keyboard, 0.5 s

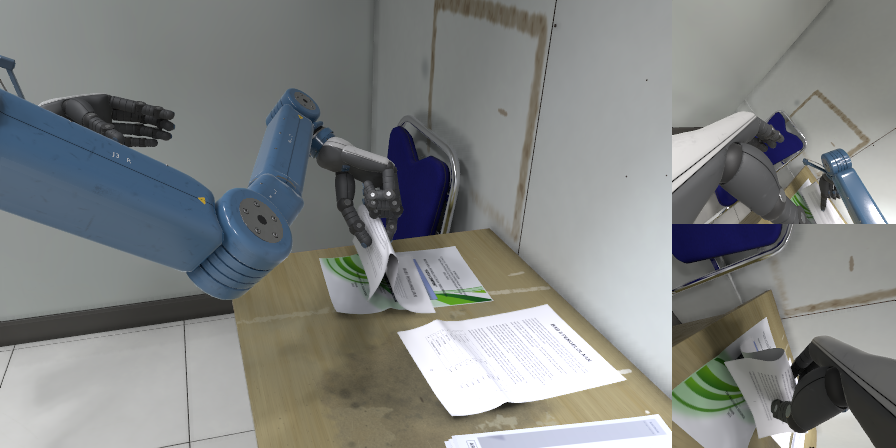R 73 532 1009, 16 77 -62, 97 -1 23, 6, tips 22 47 176, 22 88 178, 9 62 103, -14 57 91, -30 56 83. L -377 356 1131, 93 19 -32, -31 -6 -95, 136, tips 21 15 175, 30 -148 177, 6 -149 178, -18 -150 173, -40 -147 146. Camera 1380, 0 45 89, 100 0 0

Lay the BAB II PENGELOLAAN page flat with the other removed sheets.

R> a20 f22 s6 index 0 1 1
